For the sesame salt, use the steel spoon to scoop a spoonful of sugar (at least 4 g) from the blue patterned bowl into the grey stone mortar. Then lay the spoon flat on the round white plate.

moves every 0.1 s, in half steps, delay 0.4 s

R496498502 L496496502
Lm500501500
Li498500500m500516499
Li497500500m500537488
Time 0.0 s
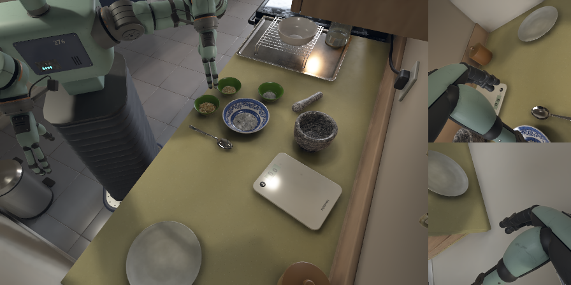C554 R395632344500600500522500402081t513490603i518589604m503590605e316572367 L493626405500600500478500598081t513510603i518411604m503411605e496621490

Li496500500m501547468
Li497500500m502536463
Lm501516472
Li499500500m501504488
Lm500502494
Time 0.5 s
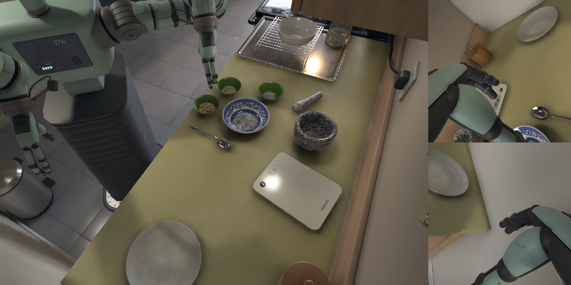C554 R395632344500600500522500402081t513490603i518589604m503590605e315572367 L493626405500600500478500598069t513510603i515411604m504447593e496621489

Li500501500m500501496
L496502502501504497500t500494501i500506501m500500497
L494512501503510496500t500491500i499510497
L489524501503518496500t500488495i500514490
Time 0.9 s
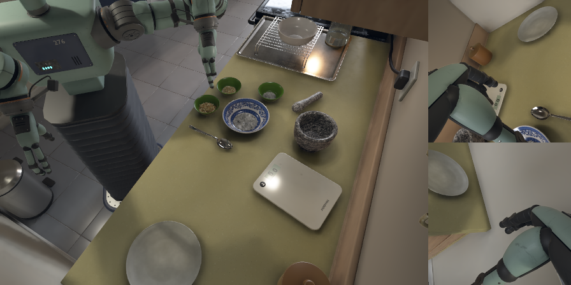C554 R395632344500600500522500402081t513490603i518589604m503590605e315572367 L493626405500600500478500598061t513510603i513411604m505463566e496621489

L487536500505528493500t500487488i500513487
L486542498507532492500t500489487i501510490
L486542498507530492500t500489491i500510495
L486544498507530492500t501489496i501510499
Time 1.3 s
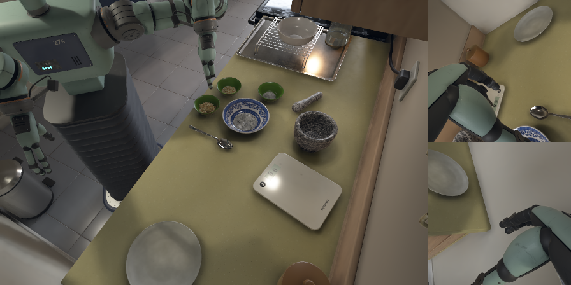C554 R395632344500600500522500402081t513490603i518589604m503590605e316572367 L492629405502600502486499599045t513501603i513423602m505463563e496623489

L486546498505532493500t501490499i501511500
L484550499505532493500t501489499i500505500
L484554499507530492500i501505500e496534493
L484560499507530492500t500499499i501505498m500500499e494542487
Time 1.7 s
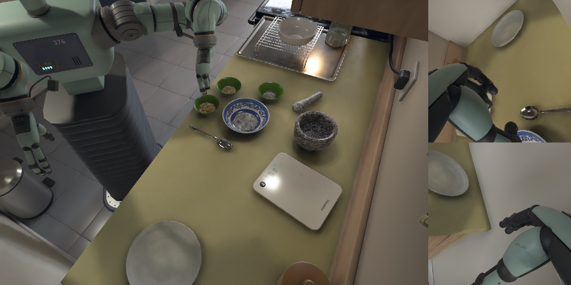C554 R395632344500600500522500402081t513490603i518589604m503590605e316572367 L490638404508599506507494600027t513489591i513435592m505463562e495627489

L484566499507532492500t499506500i500503500m501500500
L484568499505532493500t500501500i500501500m500500501
L484570499505530493500t501498500m500500501
L487562500505526493500t501496500
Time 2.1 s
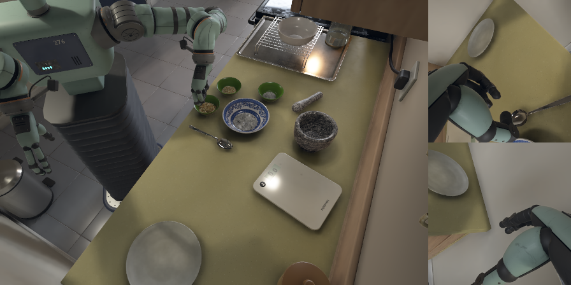C554 R395632344500600500522500402081t513490603i518589604m503590605e316572367 L487651404516598508530487595011t514477590i514444592m505463562e495633487

L488546499504520494500i500502499m500500499
L491526500503512496500t501491497i502509496m500500498
Lt500498500i500499500m500500499
Lm500500501
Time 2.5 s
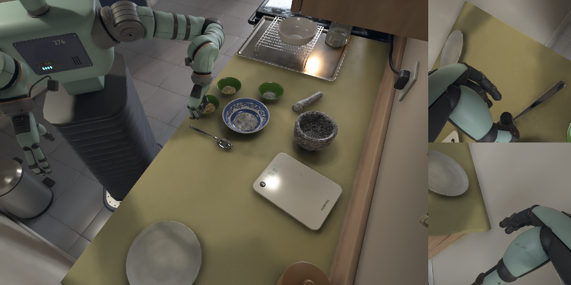C554 R395632344500600500522500402081t513490603i518589604m503590605e316572367 L484667403523597509550480584011t514478590i515446591m505463563e492643486

Li499495502m500500501
hold
Lt500501500
hold
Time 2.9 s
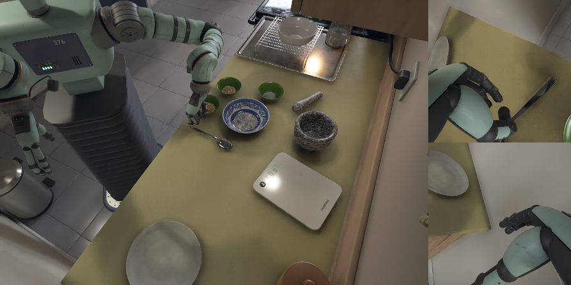C554 R395632344500600500522500402081t513490603i518589604m503590605e316572367 L483673403526596509556478580005t515473589i516449590m505463561e491646485

L497494504
hold
hold
L496496502
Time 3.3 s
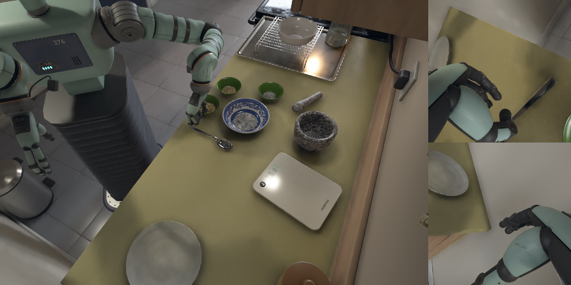C554 R395632344500600500522500402081t513490603i518589604m503590605e316572367 L483672403526596509556478580008t515475590i515446591m505463562e491646485

hold
L498498501
L503512496e494520492
L505528491
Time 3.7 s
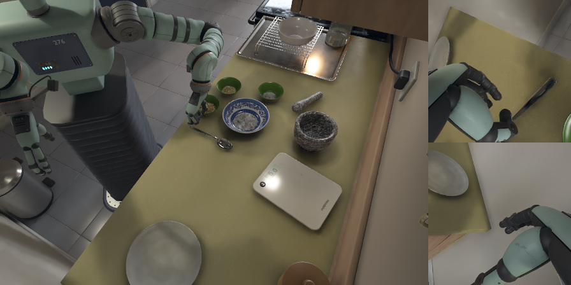C554 R395632344500600500522500402081t513490603i518589604m503590605e316572367 L483672403526596509556478580008t515476590i515446591m505463562e491646485

L503538492
L499544498
L499542503
L497534504
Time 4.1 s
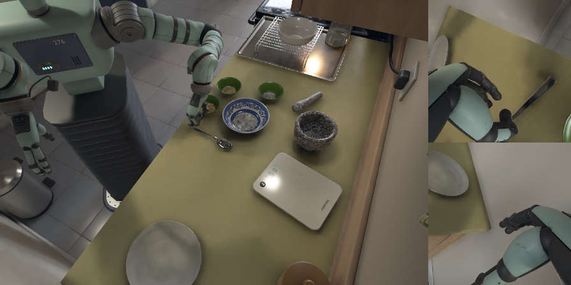C554 R395632344500600500522500402081t513490603i518589604m503590605e316572367 L484676402526596509556478580008t515476590i515446591m505463562e490649484

L496526502
L498520501e486522498
L498514501
L496508502
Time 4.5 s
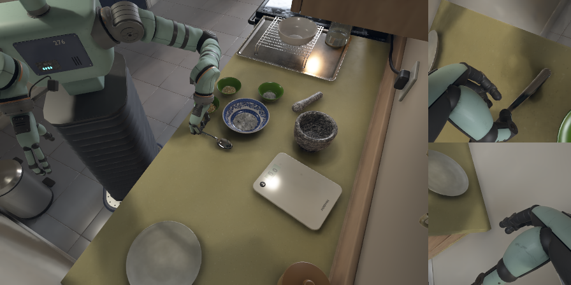C554 R395632344500600500522500402081t513490603i518589604m503590605e316572367 L485684401526596509556478580008t515476590i515446591m505463562e487654484

hold
hold
hold
L498498501
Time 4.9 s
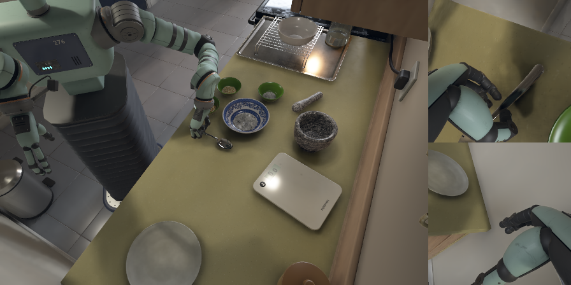C554 R395632344500600500522500402081t513490603i518589604m503590605e316572367 L484689401526596509556478580008t515476590i515446591m505463562e484659484

L498500501
L498500501
hold
hold
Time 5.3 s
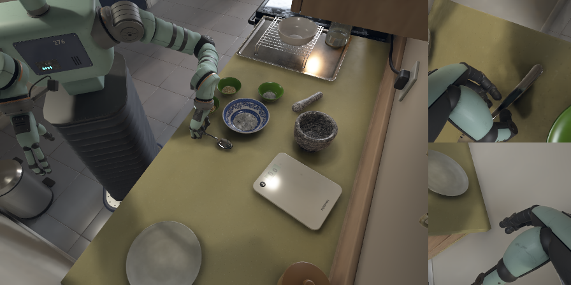C554 R395632344500600500522500402081t513490603i518589604m503590605e316572367 L484689401526596509556478580008t515476590i515446591m505463562e484659485

L498498501
L498500501
hold
L497498504
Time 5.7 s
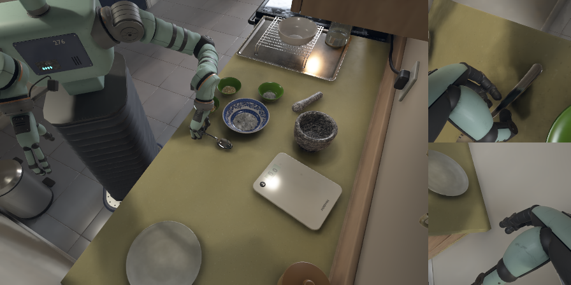C554 R395632344500600500522500402081t513490603i518589604m503590605e316572367 L484690401526596509556478580008t515476590i515446591m505463562e484659485

hold
hold
L498500501
hold
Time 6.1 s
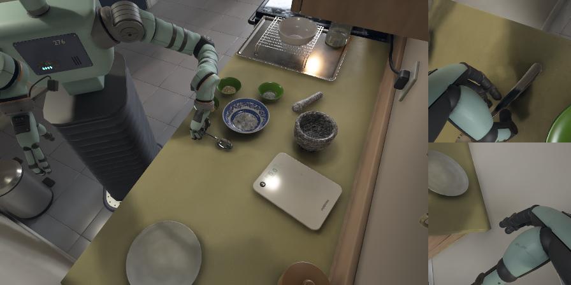C554 R395632344500600500522500402081t513490603i518589604m503590605e316572367 L484691401526596509556478580008t515476590i515446591m505463562e484660484

L498500501i499499501
hold
hold
L498496501t500497500i500501501
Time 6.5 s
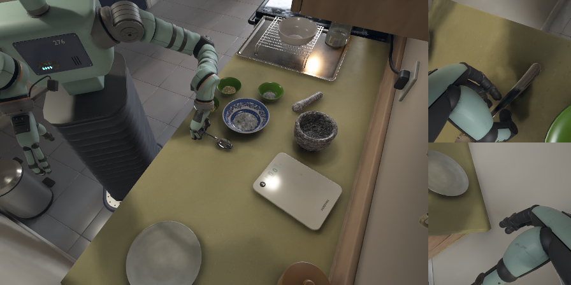C554 R395632344500600500522500402081t513490603i518589604m503590605e316572367 L484691401526596509556478580008t515476590i515446591m505463562e483660485

L497494499t500495500i500504501
hold
Li501505500
Li501505500
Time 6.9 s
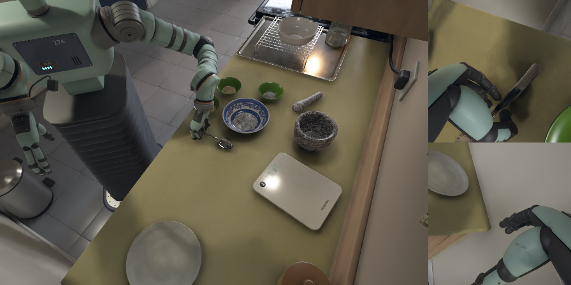C554 R395632344500600500522500402081t513490603i518589604m503590605e316572367 L484691401526596508556478580008t515476590i515446591m505463562e483660485

Lt500499500i501505500
Lt500502500i500501500
Lt501494496i501506495m500500499
L498496501t502490494i502509493m500500497
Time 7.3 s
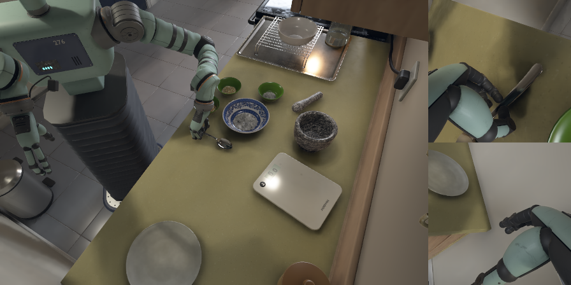C554 R395632344500600500522500402081t513490603i518589604m503590605e316572367 L484690401526596509556478580001t515471590i516452592m505463562e484660484

Lt501491495i501507495
Lt501489495i501507497m500500497
Li500507498m500500497
Lt501488493
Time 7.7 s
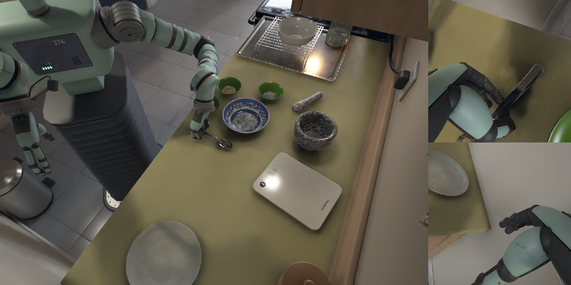C554 R395632344500600500522500402081t513490603i518589604m503590605e316572367 L484690401526596509556478580000t515471590i516454590m505463562e484660484

Lt501488493i500506499m500500498
Lt501487492i501507498
L498496501t501486492i501508497
Lt502486491i501509496m500500499
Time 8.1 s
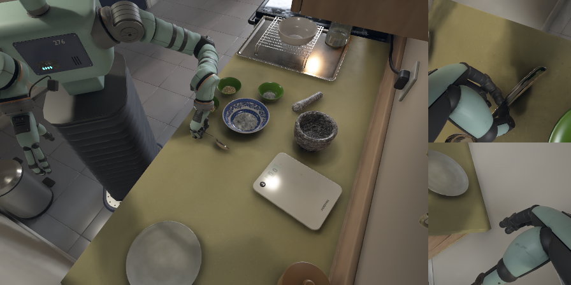C554 R395632344500600500522500402081t513490603i518589604m503590605e316572367 L484690401526596509556478580000t515469590i517457589m505463557e484660484

Lt502485490i501510495
Lt502484490i502511494
Lt502484489
Lt503483489i502512493
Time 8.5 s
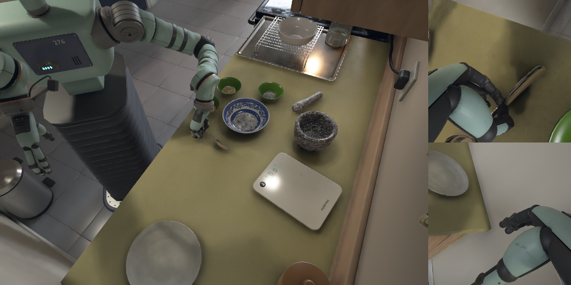C554 R395632344500600500522500402081t513490603i518589604m503590605e316572367 L484690401526596509556478580000t515468590i517457590m505463556e484659484

Lt503482488i503513493m500499499
hold
Lt503481486i503514491
Lt503480486i503515490
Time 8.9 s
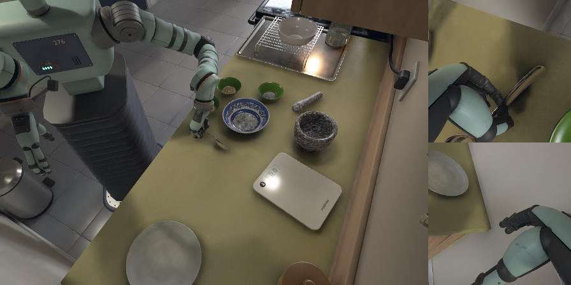C554 R395632344500600500522500402081t513490603i518589604m503590605e316572367 L484690401526596509556478580000t515468590i516458590m505463556e484659484

hold
L498494501t504480485i504516489m500500499
L496492502t504480484
L496486502m500500498
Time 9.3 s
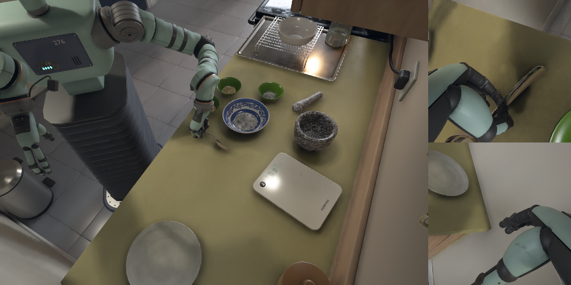C554 R395632344500600500522500402081t513490603i518589604m503590605e316572367 L484690401526596509556478580000t515467590i516458591m505462555e484659484

L499478503t504480485
L499470503
L496466502
L496464502e513482494
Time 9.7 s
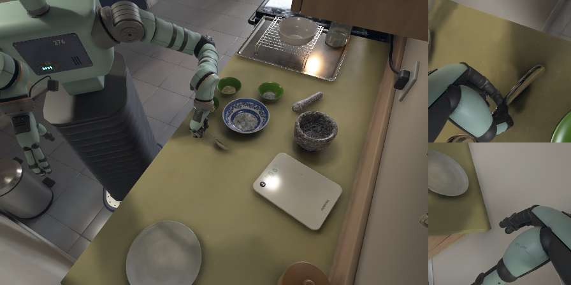C554 R395632344500600500522500402081t513490603i518589604m503590605e316572367 L484689401526596509556478580000t515467591i516458591m506462554e484659484

L498464501i504515490e512484492
L498468501
L498474501
L498484501
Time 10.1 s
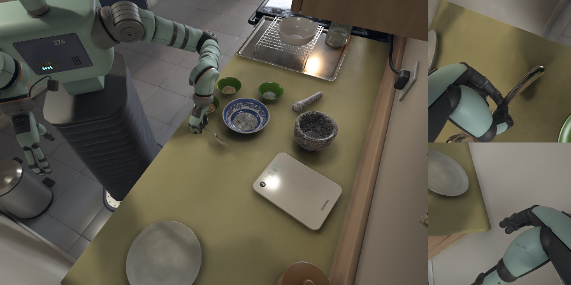C554 R395632344500600500522500402081t513490603i518589604m503590605e316572367 L484683401526596509556478580000t515467591i516458591m506462553e487655484

hold
hold
L498476505501498502500
L502452508501498506500
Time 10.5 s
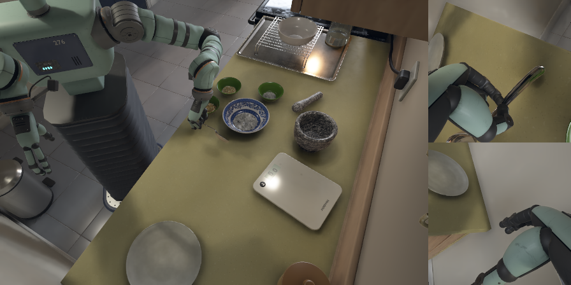C554 R395632344500600500522500402081t513490603i518589604m503590605e316572367 L484678401526596509556478580000t515467591i516458591m506462553e490651483

L507434519503494514500
L513426531506490521500e515448517
L520436539510488529500e508456521
L526450543511488532500
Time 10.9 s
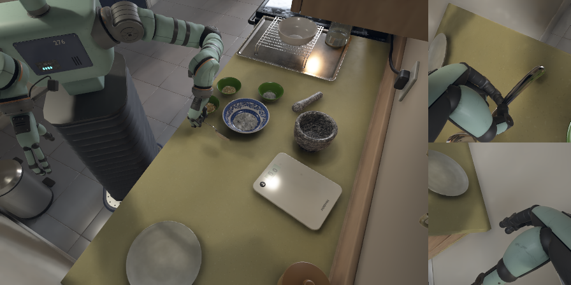C554 R395632344500600500522500402081t513490603i518589604m503590605e316572367 L484674401524597509556478580000t515467591i516458591m506462553e490649483

L528464544512490534500
L528480542511490535500
R498496501 L527508536505492533500
L523534529500494531500
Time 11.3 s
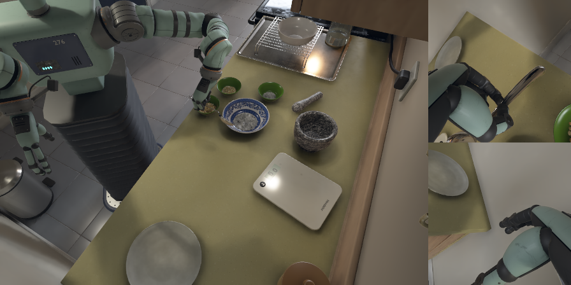C554 R395632344500600500522500402081t513490603i518589604m503590605e316572367 L487661408505599515553485583000t515467591i516458591m506462553e493639487

L514546520497496526500
L506544513495500518500
L501524506
hold
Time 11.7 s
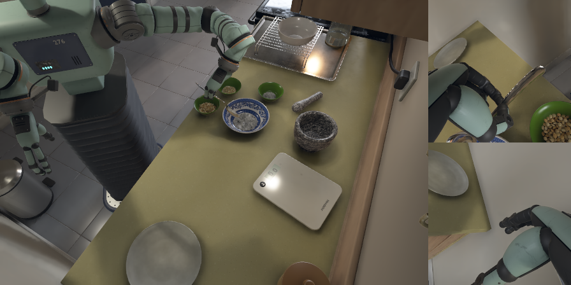C554 R395632344500600500522500402081t513490603i518589604m503590605e316572367 L493660417478596519550495586000t515467591i516458591m506462553e492635492

hold
hold
L500508504
L501520506t504480484i503514491e492522497
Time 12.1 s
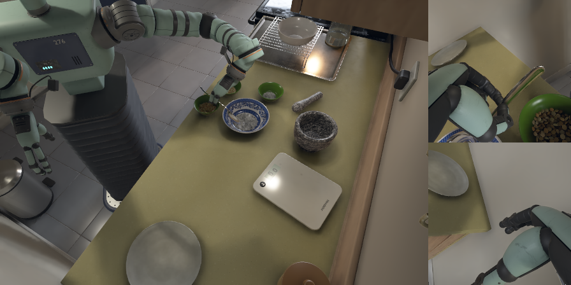C554 R395632344500600500522500402081t513490603i518589604m503590605e316572367 L494668419467593516550503586000t515467591i516458591m506462553e489642494

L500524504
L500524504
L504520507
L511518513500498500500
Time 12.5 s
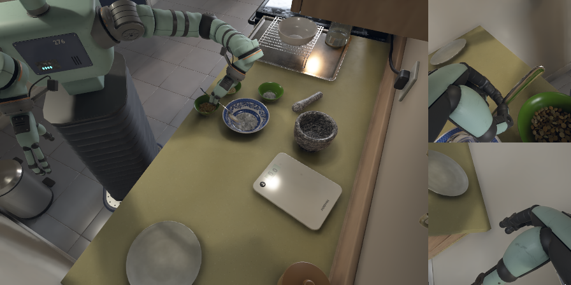C554 R395632344500600500522500402081t513490603i518589604m503590605e316572367 L494669419467593516550502587000t515467591i516458591m506462553e489642494

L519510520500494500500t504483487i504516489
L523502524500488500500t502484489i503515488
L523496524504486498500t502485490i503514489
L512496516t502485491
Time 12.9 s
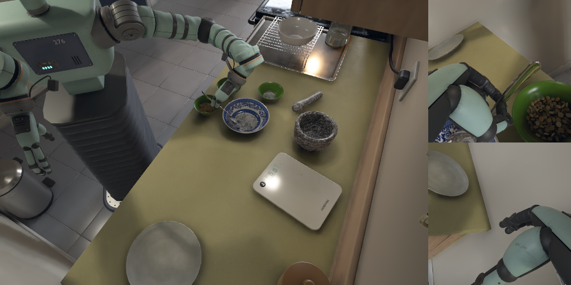C554 R395632344500600500522500402081t513490603i518589604m503590605e316572367 L496675420467593516550503587000t515465589i516458591m506462553e487647494

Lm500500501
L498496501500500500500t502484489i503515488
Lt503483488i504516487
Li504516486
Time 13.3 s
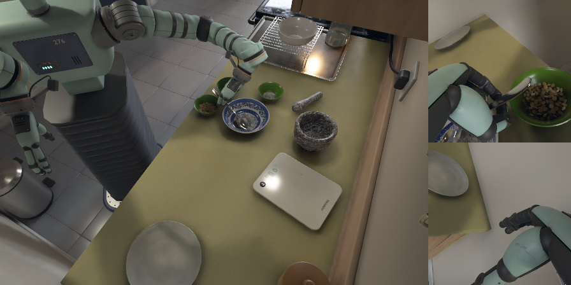C554 R395632344500600500522500402081t513490603i518589604m503590605e316572367 L500676425466593515543501590000t515465590i516458591m506462553e486647497

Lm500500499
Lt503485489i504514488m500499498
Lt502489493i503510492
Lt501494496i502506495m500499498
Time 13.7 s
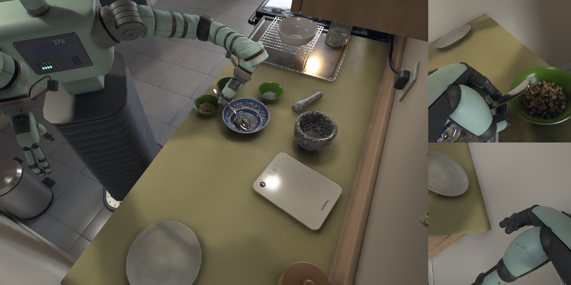C554 R395632344500600500522500402081t513490603i518589604m503590605e316572367 L501676425466593515543501590000t515465590i516458591m506462553e486646497

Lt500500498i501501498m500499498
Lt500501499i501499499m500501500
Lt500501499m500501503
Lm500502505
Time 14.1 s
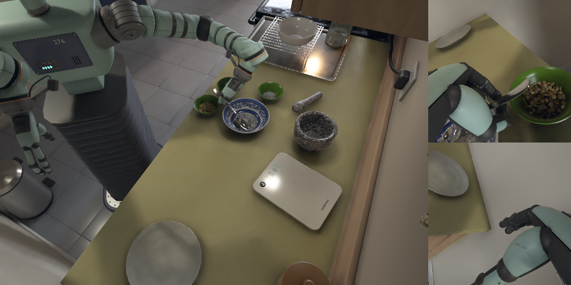C554 R395632344500600500522500402081t513490603i518589604m503590605e316572367 L501676425466593515543501590000t515465590i516458591m506461551e486646497

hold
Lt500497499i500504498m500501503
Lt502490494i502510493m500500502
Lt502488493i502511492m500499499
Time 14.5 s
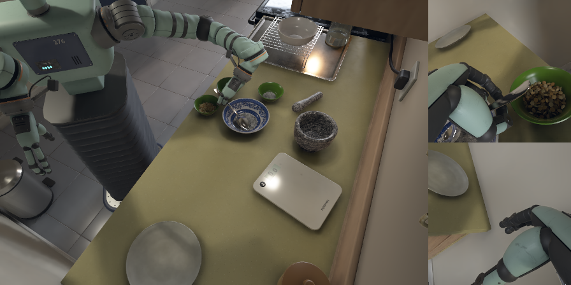C554 R395632344500600500522500402081t513490603i518589604m503590605e316572367 L501676425466593515543501590000t515466589i517456591m506462552e486646497

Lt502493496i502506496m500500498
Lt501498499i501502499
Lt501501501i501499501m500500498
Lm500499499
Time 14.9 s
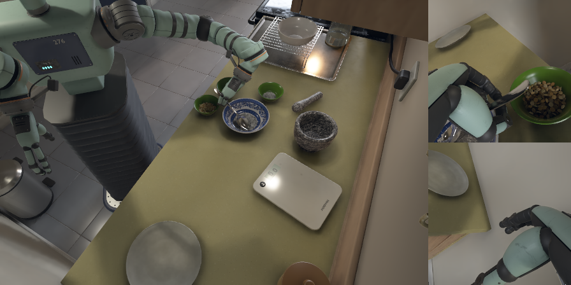C554 R395632344500600500522500402081t513490603i518589604m503590605e316572367 L501676425466593515543501590000t514466588i516458590m506463556e486646497

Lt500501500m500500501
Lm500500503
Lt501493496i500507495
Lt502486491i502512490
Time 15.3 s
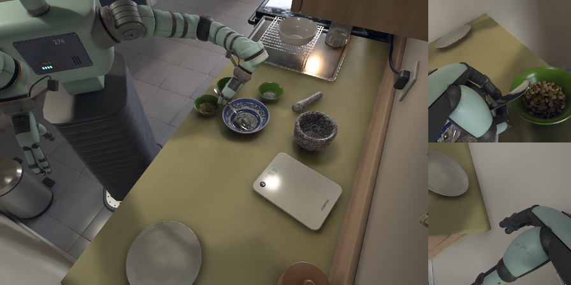C554 R395632344500600500522500402081t513490603i518589604m503590605e316572367 L501676425466593515543501590000t515467589i517456591m506463553e486646497

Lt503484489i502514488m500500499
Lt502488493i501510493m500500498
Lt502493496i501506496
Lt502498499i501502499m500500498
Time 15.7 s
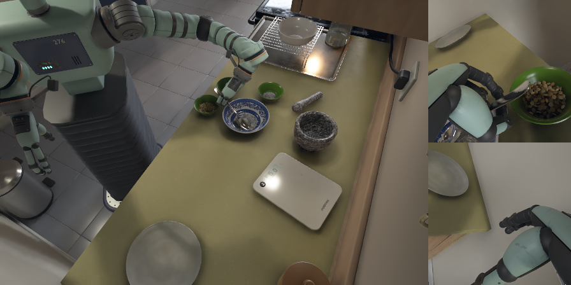C554 R395632344500600500522500402081t513490603i518589604m503590605e316572367 L501676425466593515543501590000t515466588i518458590m506463556e486646497

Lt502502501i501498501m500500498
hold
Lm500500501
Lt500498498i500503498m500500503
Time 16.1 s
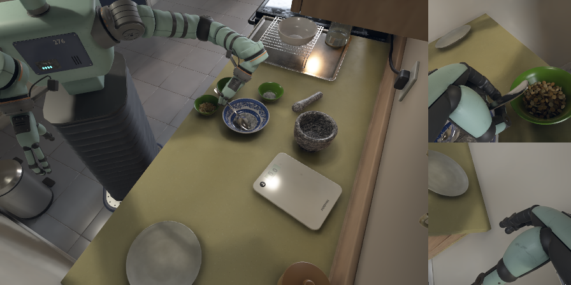C554 R395632344500600500522500402081t513490603i518589604m503590605e316572367 L501676425466593515543501590000t513465588i516458590m506463554e486646497

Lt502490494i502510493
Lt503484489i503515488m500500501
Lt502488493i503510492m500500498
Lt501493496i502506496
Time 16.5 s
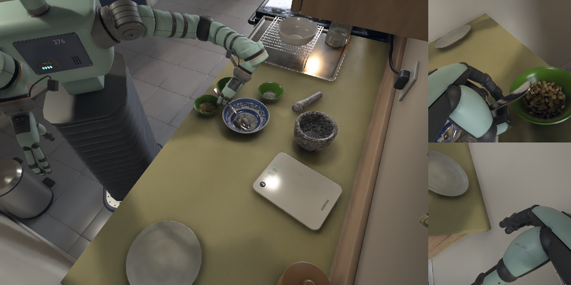C554 R395632344500600500522500402081t513490603i518589604m503590605e316572367 L501676425466593515543501590000t515467589i517456591m506463554e486646497

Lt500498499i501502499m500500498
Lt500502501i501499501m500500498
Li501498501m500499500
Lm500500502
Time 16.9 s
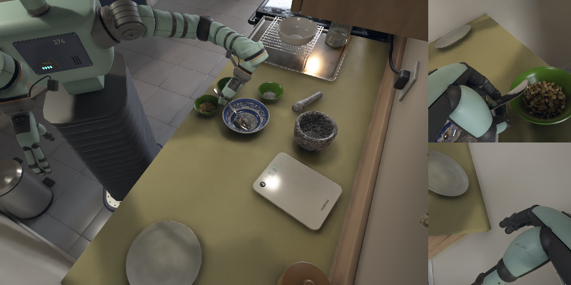C554 R395632344500600500522500402081t513490603i518589604m503590605e316572367 L501676425466593515543501590000t514466588i516458590m506463554e486646497

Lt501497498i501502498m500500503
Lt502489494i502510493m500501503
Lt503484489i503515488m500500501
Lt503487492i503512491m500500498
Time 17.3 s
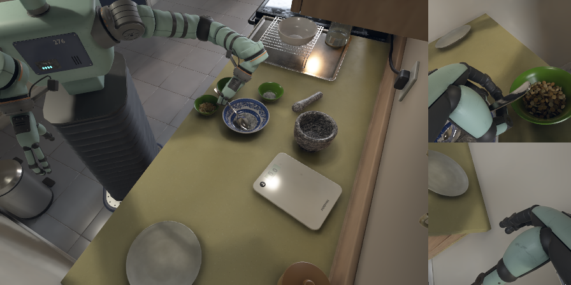C554 R395632344500600500522500402081t513490603i518589604m503590605e316572367 L501676425466593515543501590000t514467589i517456591m506462553e486646497

Lt502491495i503508495
Lt502496498i502504498m500500498
Lt501501500i501500500m500500498
Lt500502501i500499501m500499498
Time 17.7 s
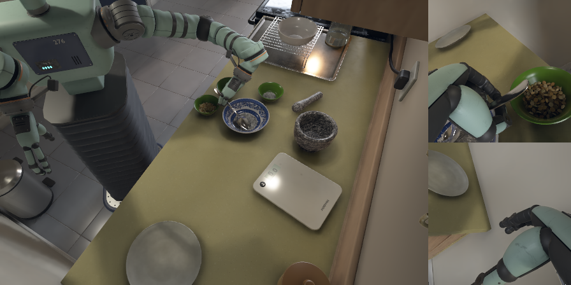C554 R395632344500600500522500402081t513490603i518589604m503590605e316572367 L501676425466593515543501590000t514465588i516457590m506463556e486646497

Lm500500501
Lm500500503
Lt501493496i501506496m500501504
Lt502487492i503512491m500500502
